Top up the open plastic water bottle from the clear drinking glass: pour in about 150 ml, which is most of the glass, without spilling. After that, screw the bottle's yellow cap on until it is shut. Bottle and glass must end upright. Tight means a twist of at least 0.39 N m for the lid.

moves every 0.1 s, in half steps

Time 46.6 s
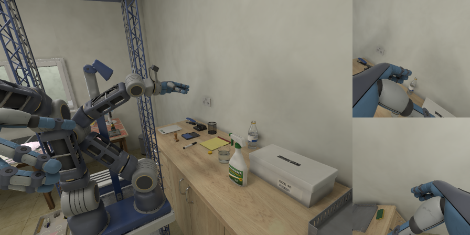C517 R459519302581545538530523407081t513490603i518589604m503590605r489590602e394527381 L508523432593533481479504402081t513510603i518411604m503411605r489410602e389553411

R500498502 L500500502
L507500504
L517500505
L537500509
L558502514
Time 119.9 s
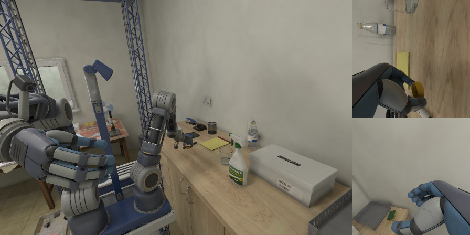C517 R469529311578540548551503414052t513509605i518572606m503573605r490572602e392526386 L510640521495588547400499491015t512480604i512441606m505462554r492465549e481536447

R541542541481472482500t500501500i500500499m500499500r500497500 L507476434465502503500
R541542539481474482500i500501500m500499500 L507480434463502503500
R541542539481474482500i500504500 L509484433463502501500
R541542539482472480500m500499500 L509486433463502501500
R541542541482472480500 L511488433461502502500
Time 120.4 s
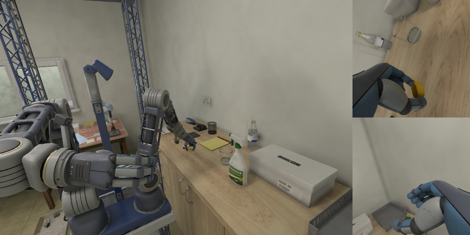C517 R481541322571537561570478432047t513510605i518569605m503570605r490570602e394526383 L512635501494599516400494495015t512480604i512441606m505463555r491465550e475532439

R541542539481474482500 L511490433461502502500
R541542539481474482500 L513490433463504503500
R541542539481472482500 L515490434463504503500
R543542539481472482500 L517492434463502501500
R543542539481474482500 L517494434463502501500
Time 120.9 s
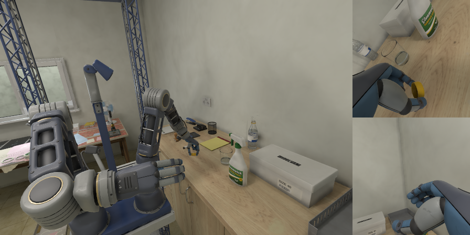C517 R492553333560537571579455457047t513510605i518569605m503569605r490570602e401528373 L516633481491598481400491500015t512480604i512441606m505463555r491465550e475531437

R543540541481474482500 L519494434463502503500
R541540539480472480500 L521494435463502503500
R541540539480472480500 L521494435463502501500
R541542539481474482500 L521496435463502501500
R543540541481474482500 L521496435463504501500
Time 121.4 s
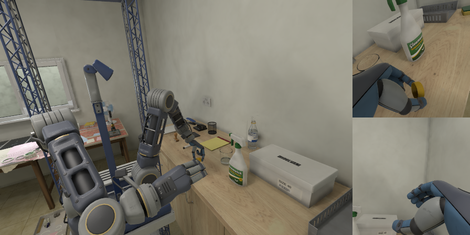C517 R504565344547541578576436488047t513510605i518569605m503569605r490570602e412533361 L522631462488585449401490506015t512480604i512441606m505463555r491465550e480533437

R543540541481474482500 L523496435463502501500e522510512
R541540541481472482500 L525496436463502501500e524512513
R541540541481472482500 L526496438463502501500e530516512
R541540541481474482500 L527496436463502503500
R541540541482474480500 L527496436463502503500t499494499
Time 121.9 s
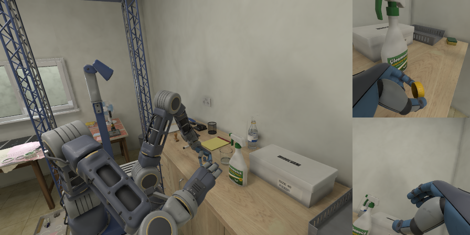C517 R516577355535549580562424519047t513510605i518569605m503569605r490570602e425541352 L529629442485562423401491512015t512480604i512441606m505463555r491465550e488537440

R541540541482474480500 L529496436463502501500
R541540541481474482500 L531496437463502501500
R541540543481474482500 L531496437463502501500
R541540543481474482500 L531496437463502501500
R541540543481474482500 L532494439463502501500
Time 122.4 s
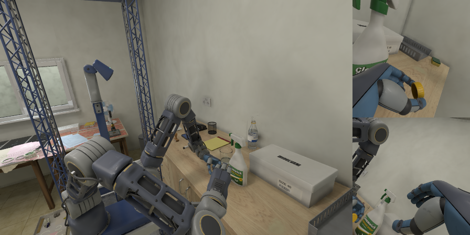C517 R528589366524558578540421546047t513510605i518569605m503569605r490570602e441553347 L538628424482531407402494517016t511480604i512442606m505463555r491465550e499543442

R539540542481474482500 L532492439463504501500
R540542545483476482500 L533492437463504503500
R541546549487480485500 L534492439465502503500
R542552555490484490500 L531492445469500502500
R544556558493490493500 L525492454473500501500
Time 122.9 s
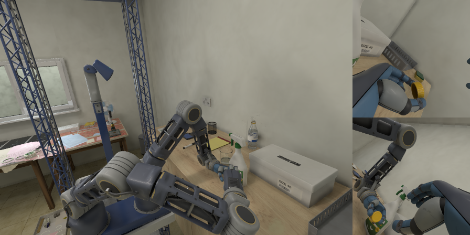C517 R540603378516566573517425564047t513510605i518569605m503569605r490570602e457567349 L547625406479499402402498521016t511480604i512442606m505463555r491465550e511552441

R540554557 L517494467480502500500t502494499
R533548551498500500500 L510496480488502500500
R521536541e524522521 L504496491494500501500
R511524527e515514515 L500498498
R504510513e509508508
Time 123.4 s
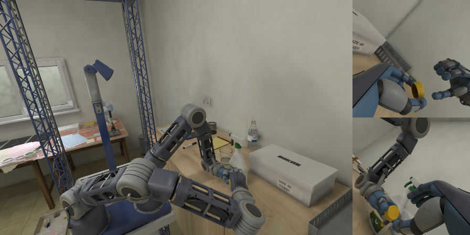C517 R548615390516567572515426565047t513510605i518569605m503569605r490570602e465576354 L551624401478488403402500522016t512480605i512442606m505463555r491465550e515555440

hold
R498498502
hold
hold
hold
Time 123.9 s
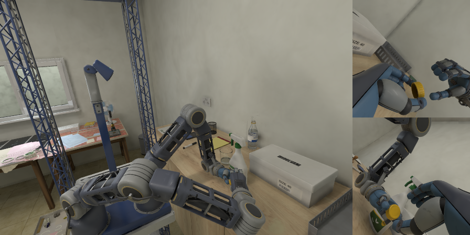C517 R548615391516567573515426565047t513510605i518569605m503569605r490570602e466576355 L551624401478488403402500522016t512480605i512442606m505463555r491465550e515555440

R496496501
R496494501
hold
hold
hold
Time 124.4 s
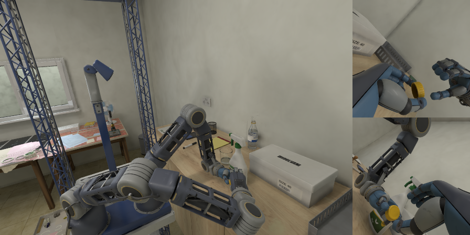C517 R548615391516567572515426565047t513510605i518569605m503569605r490570602e465576355 L551624401478488403402500522016t512480605i512442606m505463555r491465550e515555440

hold
hold
hold
hold
hold
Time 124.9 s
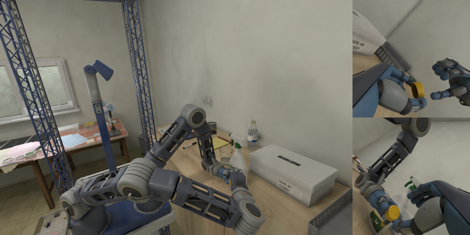C517 R548615391516567572515426565047t513510605i518569605m503569605r490570602e465576355 L551624401478488403402500522016t512480605i512442606m505463555r491465550e515555440

Lt499493499
hold
hold
hold
hold
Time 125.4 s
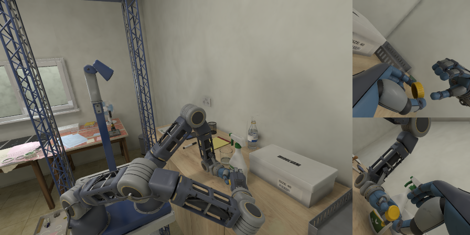C517 R548615391516567572515426565047t513510605i518569605m503569605r490570602e465576355 L551624401478488403402500522016t511480605i512442606m505463555r491465550e515555440

hold
hold
Lt502494499
hold
hold
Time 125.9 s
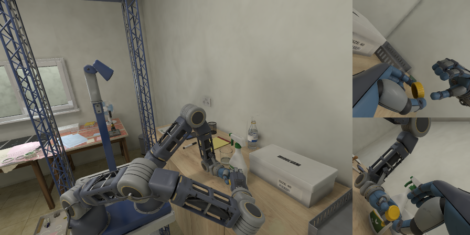C517 R548615391516567572515426565047t513510605i518569605m503569605r490570602e465576355 L551624401478488403402500522016t512480605i512442606m505463555r491465550e515555440

hold
hold
hold
hold
hold
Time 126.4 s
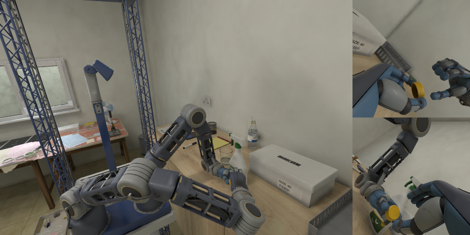C517 R548615391516567572515426565047t513510605i518569605m503569605r490570602e465576355 L551624401478488403402500522016t512480605i512442606m505463555r491465550e515555440

hold
hold
hold
hold
hold
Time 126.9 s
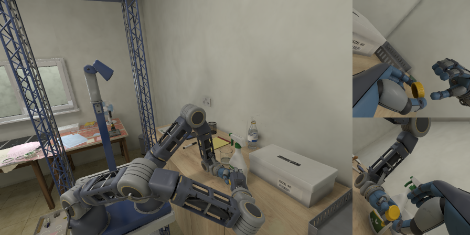C517 R548615391516567572515426565047t513510605i518569605m503569605r490570602e465576355 L551624401478488403402500522016t512480605i512442606m505463555r491465550e515555440

hold
hold
hold
hold
hold
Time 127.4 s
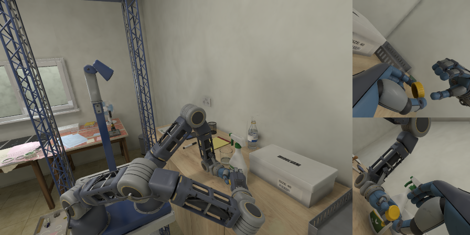C517 R548615391516567572515426565047t513510605i518569605m503569605r490570602e465576355 L551624401478488403402500522016t512480605i512442606m505463555r491465550e515555440

hold
hold
hold
hold
hold
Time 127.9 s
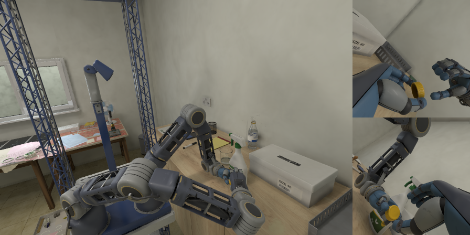C517 R548615391516567572515426565047t513510605i518569605m503569605r490570602e465576355 L551624401478488403402500522016t512480605i512442606m505463555r491465550e515555440

hold
hold
hold
hold
hold
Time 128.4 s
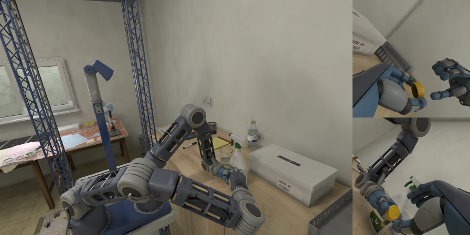C517 R548615391516567572515426565047t513510605i518569605m503569605r490570602e465576355 L551624401478488403402500522016t512480605i512442606m505463555r491465550e515555440

hold
hold
hold
hold
hold
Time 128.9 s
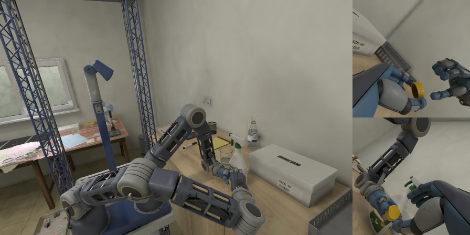C517 R548615391516567572515426565047t513510605i518569605m503569605r490570602e465576355 L551624401478488403402500522016t512480605i512442606m505463555r491465550e515555440

hold
hold
hold
hold
hold
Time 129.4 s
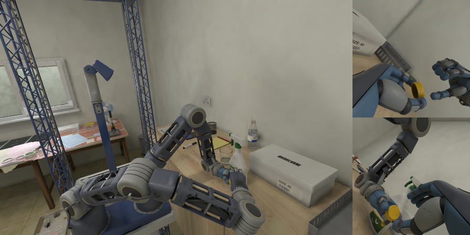C517 R548615391516567572515426565047t513510605i518569605m503569605r490570602e465576355 L551624401478488403402500522016t512480605i512442606m505463555r491465550e515555440

hold
hold
hold
hold
hold
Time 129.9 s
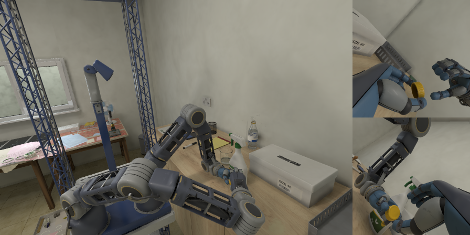C517 R548615391516567572515426565047t513510605i518569605m503569605r490570602e465576355 L551624401478488403402500522016t512480605i512442606m505463555r491465550e515555440

hold
hold
hold
hold
hold
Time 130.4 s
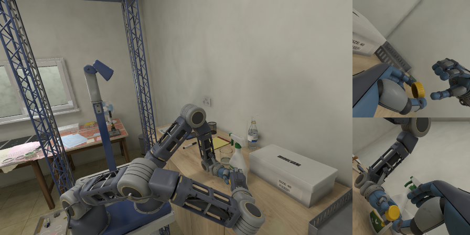C517 R548615391516567572515426565047t513510605i518569605m503569605r490570602e465576355 L551624401478488403402500522016t512480605i512442606m505463555r491465550e515555440

Lt499493499
hold
hold
hold
hold
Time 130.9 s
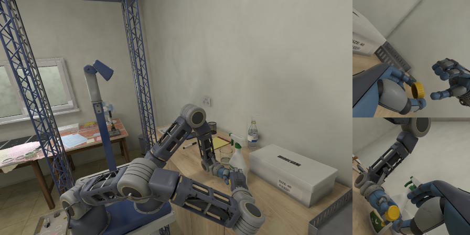C517 R548615391516567572515426565047t513510605i518569605m503569605r490570602e465576355 L551624401478488403402500522016t511480605i512442606m505463555r491465550e515555440

Lt502494498
hold
hold
hold
hold
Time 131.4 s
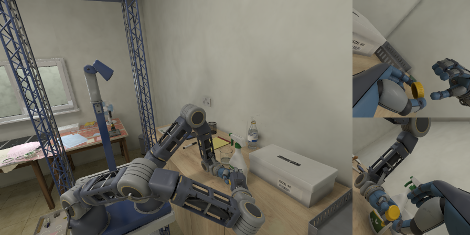C517 R548615391516567572515426565047t513510605i518569605m503569605r490570602e465576355 L551624401478488403402500522016t512480604i512442606m505463555r491465550e515555440

hold
hold
hold
hold
hold
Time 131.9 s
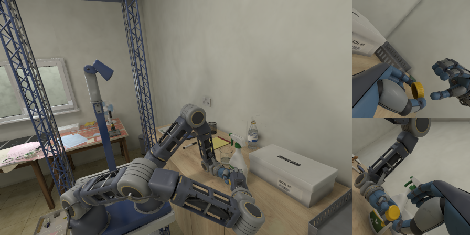C517 R548615391516567572515426565047t513510605i518569605m503569605r490570602e465576355 L551624401478488403402500522016t512480604i512442606m505463555r491465550e515555440

hold
hold
hold
hold
hold
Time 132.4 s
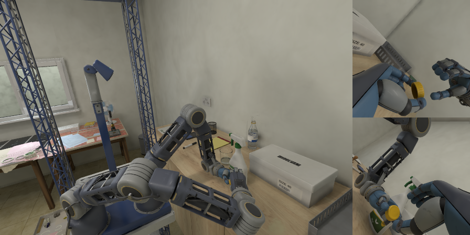C517 R548615391516567572515426565047t513510605i518569605m503569605r490570602e465576355 L551624401478488403402500522016t512480604i512442606m505463555r491465550e515555440

hold
hold
hold
hold
hold
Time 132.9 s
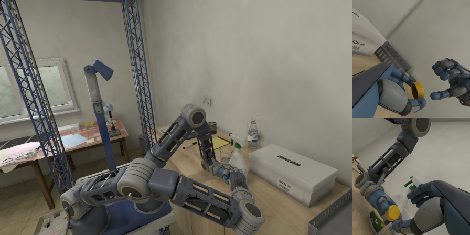C517 R548615391516567572515426565047t513510605i518569605m503569605r490570602e465576355 L551624401478488403402500522016t512480604i512442606m505463555r491465550e515555440

R498504508
R499510514
R501516525498500498500
R502522531498502498500
R502522529
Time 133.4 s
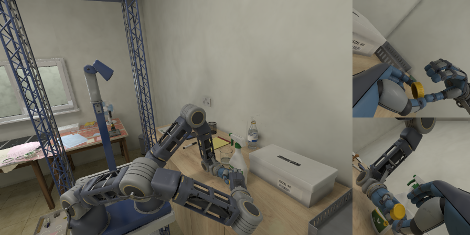C517 R549619395517567572515426566047t513510605i518569605m503569605r490570602e466576356 L551624401478488403402500522016t512480604i512442606m505463555r491465550e515555440

R502516523
R501510516
R500506510
hold
hold
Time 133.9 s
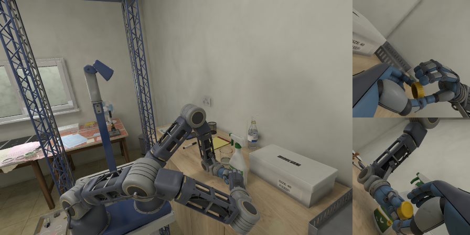C517 R550622399517567572515426566047t513510605i518569605m503569605r490570602e467578358 L551624401478488403402500522016t512480604i512442606m505463555r491465550e515555440

hold
Rt500501500
R498498502t501512500i501496501m500496501
Rt500509501i502497501m499497501
Rt500509501i502497501m499497501
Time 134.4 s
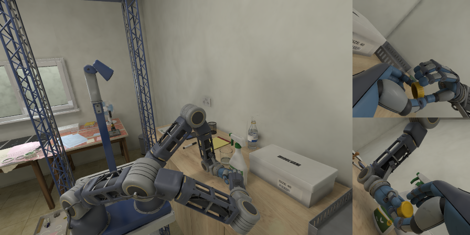C517 R550622399517567572515426566038t513517605i519567606m503567606r490570602e467578358 L551624401478488403402500522016t512480604i512442606m505463555r491465550e515555440

Rt501509500i501497501m499497501
Rt501510500i500497501m500497501
Rt501512499i500497501m500497501
Rt501514498i499497501m500497501
Rt500514497i499497500m500496501 Lt499493499i501508498
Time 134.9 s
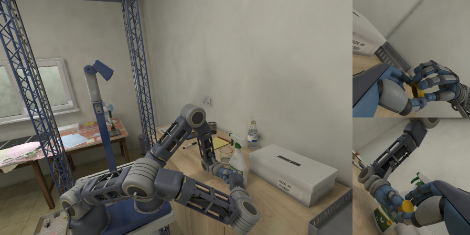C517 R550622399517567572515426566026t514525606i519563607m502564608r490570602e467578358 L551624401478488403402500522015t513480604i512442606m505463555r491465550e515555440

Rt500514497i499497500 Lt499492499i501509498
Rt499514496i500496500 Lt499491499i502510498m500500499r500500499
Rt498514496m500495500 Lt499489498i502511497m500500498r500500498
Rt498514496 Lt499488498i502512497
Rt499514496i500497500 Li501513496r500499498
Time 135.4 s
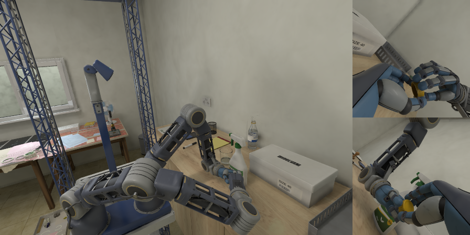C517 R549622399517567572515426566025t512527606i519563608m502564609r490570602e467578358 L551624401479488403402500522014t513479604i513442605m505463554r491465548e515555440

Lm500500499
hold
hold
hold
hold
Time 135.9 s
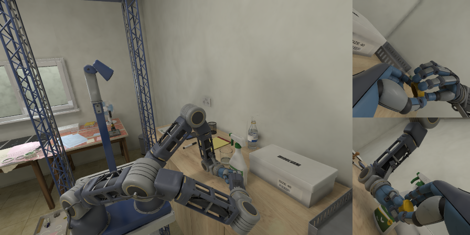C517 R549622399517567572515426566025t511527606i520564608m502564609r490570602e467578358 L551624401479488403402500522014t513480605i512443605m505463553r491464547e515555440

hold
hold
hold
hold
hold
